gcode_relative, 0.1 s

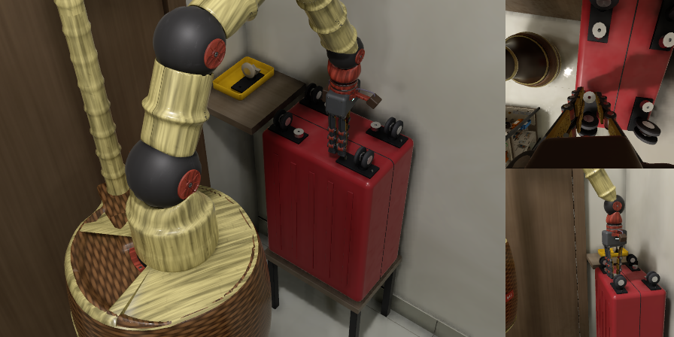R 541 263 51, 0 0 -100, 81 58 0, 24. Camera -135 -844 1206, 26 67 -69, 91 -41 -5

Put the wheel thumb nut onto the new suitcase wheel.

G91 G1 X3.1 Y-4.0 Z0.1 A0.0 B0.0 C0.0 S0.0
